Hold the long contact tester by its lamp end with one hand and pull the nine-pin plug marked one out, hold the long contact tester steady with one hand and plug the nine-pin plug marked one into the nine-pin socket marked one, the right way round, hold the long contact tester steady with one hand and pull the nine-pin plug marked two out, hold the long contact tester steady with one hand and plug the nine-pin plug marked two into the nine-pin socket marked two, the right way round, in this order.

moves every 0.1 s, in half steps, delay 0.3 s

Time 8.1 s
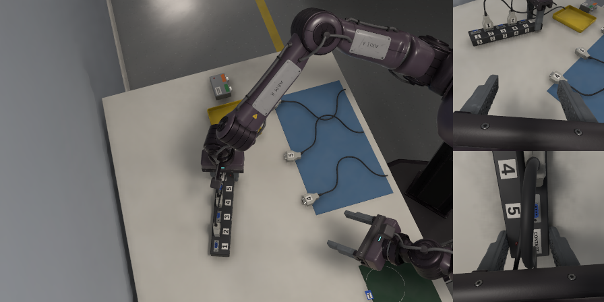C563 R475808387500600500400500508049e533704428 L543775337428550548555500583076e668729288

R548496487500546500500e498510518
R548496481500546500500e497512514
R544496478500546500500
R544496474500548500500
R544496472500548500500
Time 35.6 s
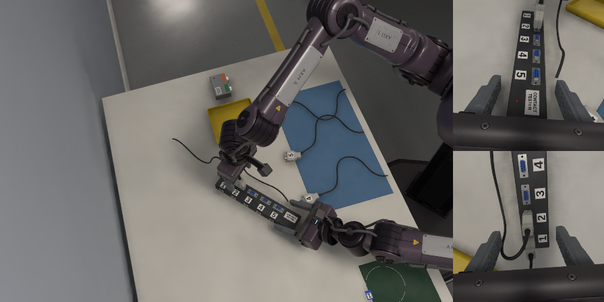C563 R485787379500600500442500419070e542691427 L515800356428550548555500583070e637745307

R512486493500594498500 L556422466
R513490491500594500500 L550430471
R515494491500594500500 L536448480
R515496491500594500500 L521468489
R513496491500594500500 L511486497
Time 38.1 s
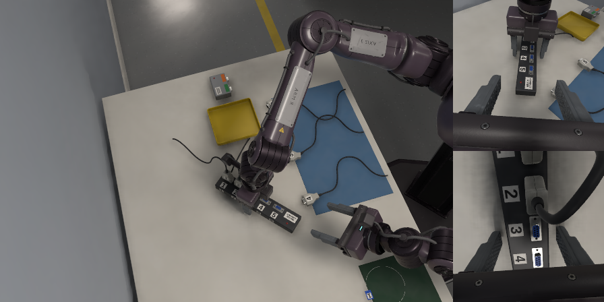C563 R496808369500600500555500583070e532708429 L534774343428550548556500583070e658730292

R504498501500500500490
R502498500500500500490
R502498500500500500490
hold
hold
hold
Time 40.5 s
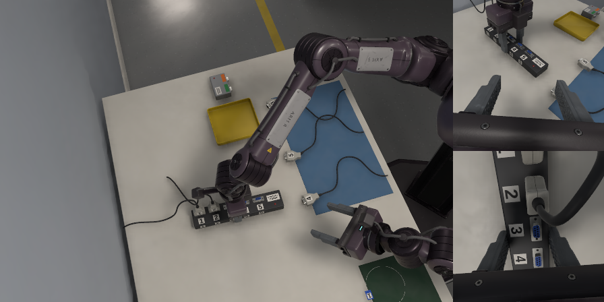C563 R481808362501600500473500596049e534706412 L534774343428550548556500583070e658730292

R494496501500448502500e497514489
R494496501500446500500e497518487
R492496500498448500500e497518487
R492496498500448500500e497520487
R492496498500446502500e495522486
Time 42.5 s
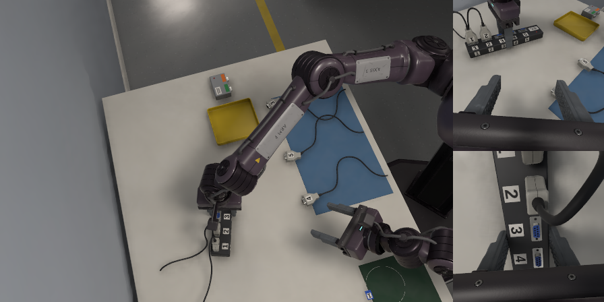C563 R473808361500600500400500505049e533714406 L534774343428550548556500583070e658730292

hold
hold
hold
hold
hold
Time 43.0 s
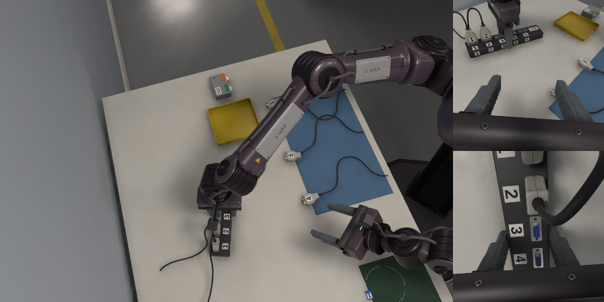C563 R473808361500600500400500506049e533714406 L534774343428550548556500583070e658730292

hold
hold
hold
R504496501498500500523
hold
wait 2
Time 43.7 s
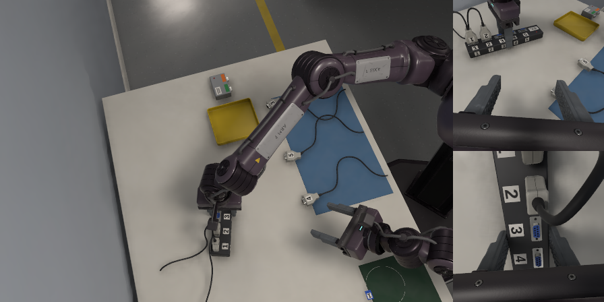C563 R473808361500600500400500506049e533714406 L534774343428550548556500583070e658730292

hold
hold
hold
R503488505
R502472511
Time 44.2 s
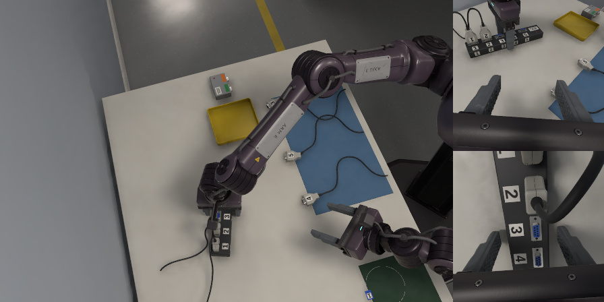C563 R473808361501600500400501505072e533714407 L534774343428550548556500583070e658730292

R504446519
R507424531502500500500e508468516
R515408541
R522402546
R532404555
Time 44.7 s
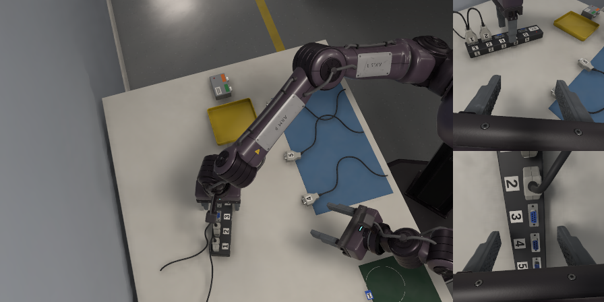C563 R473799364500600500400500505072e534710409 L534774343428550548556500583070e658730292

R541412559
R542422556
R538432548
R528452536
R520472521
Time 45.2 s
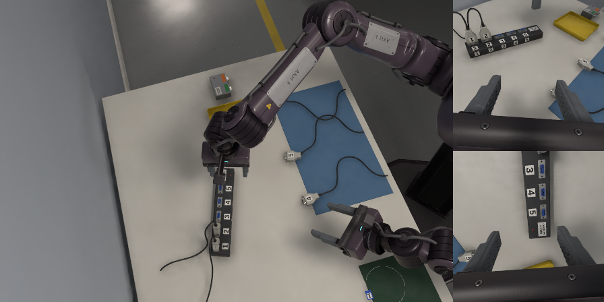C563 R480774378500600500400500505072e539694424 L534774343428550548556500583070e658730292

R510486511
hold
hold
hold
hold
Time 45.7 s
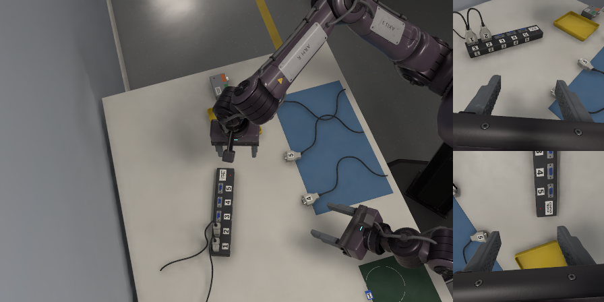C563 R485765384500600500400500505072e544688433 L534774343428550548556500583070e658730292

hold
hold
R506498499
hold
R504496501
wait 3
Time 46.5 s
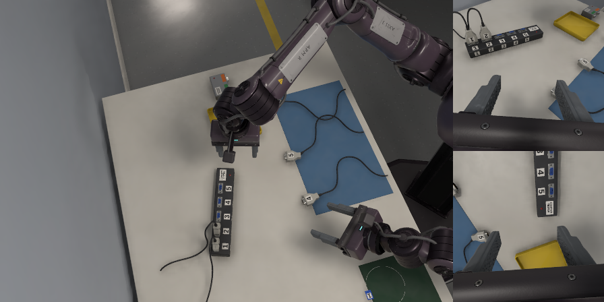C563 R485765384501600500400501505072e544688433 L534774343428550548556500583070e658730292

hold
hold
hold
hold
hold
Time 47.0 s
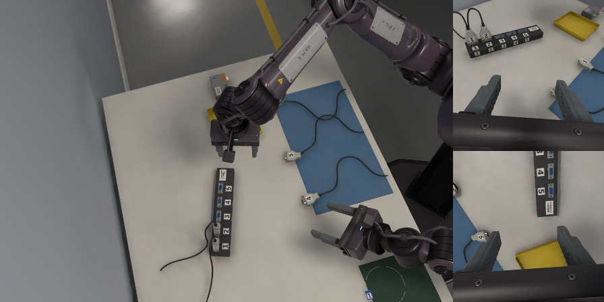C563 R485765384501600500400501505072e544688433 L534774343428550548556500583070e658730292

hold
hold
hold
hold
hold
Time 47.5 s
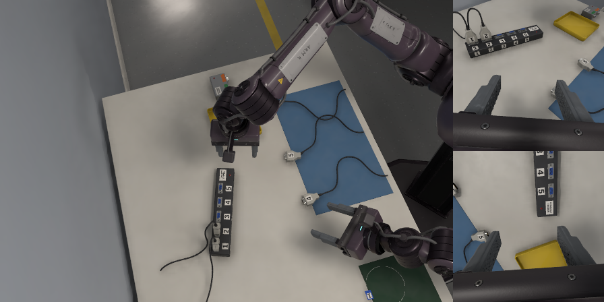C563 R485765384501600500400501505072e544688433 L534774343428550548556500583070e658730292

done
